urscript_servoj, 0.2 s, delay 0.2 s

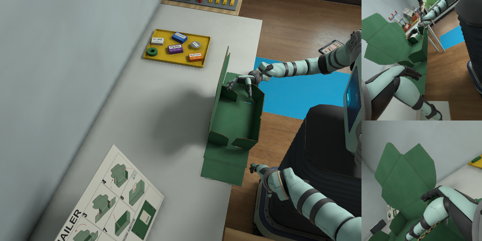R joints 12 36 -18 104 137 -32 -1, 469 -115 876, -1 100 1, 99 1 12, 77, tips 8 -7 104, 18 82 106, 7 84 106. L joints 86 109 -101 140 100 -31 -5, 335 276 878, -5 2 -100, -57 82 5, 81, tips 13 10 103, 18 -89 104, 3 -89 106. Torso joints 201. Base. Camera 485 774 1812, 15 -58 -80, -96 -27 1
servoj([0.2167, 0.6233, -0.3200, 1.8104, 2.3926, -0.5514, -0.0103]) # right
rq_move(11) # right
set_thumb([0.008, -0.007, 0.104]) # right
set_index([0.018, 0.082, 0.106]) # right
set_middle([0.007, 0.084, 0.106]) # right
servoj([1.4992, 1.9020, -1.7695, 2.4406, 1.7524, -0.5448, -0.0913]) # left
rq_move(0) # left
set_thumb([0.013, 0.010, 0.103]) # left
set_index([0.018, -0.089, 0.104]) # left
set_middle([0.003, -0.089, 0.106]) # left
set_torso([0.201])
set_base([0.000, 0.000, 0.0000])

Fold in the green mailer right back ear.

servoj([0.2157, 0.6172, -0.3226, 1.7975, 2.3995, -0.5521, -0.0046]) # right
rq_move(55) # right
set_thumb([0.012, 0.002, 0.107]) # right
set_index([0.017, 0.080, 0.107]) # right
set_middle([0.003, 0.083, 0.106]) # right
servoj([1.4392, 2.0364, -1.8057, 2.4492, 1.8000, -0.5064, -0.2113]) # left
set_thumb([0.013, 0.011, 0.104]) # left
set_middle([0.003, -0.090, 0.106]) # left
set_base([0.000, 0.000, -0.0002])
